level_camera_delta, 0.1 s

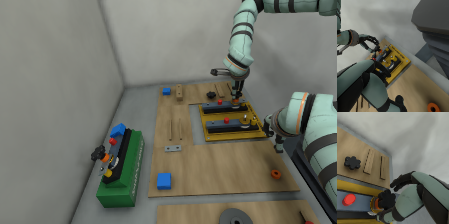R 235 414 635, 0 100 0, 54 0 84, 57, tips 13 4 105, 20 74 105, 6 75 105. L 244 403 350, 1 100 0, -2 0 -100, 30, tips 13 -10 91, 13 -69 91, 5 -36 62. Base. Camera 501, -7 60 79, 99 11 0

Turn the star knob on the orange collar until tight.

R500501501500498500494t500503500i500496500m500496500 L500500500500500500501t500500500i500500500m500500499 B500500500
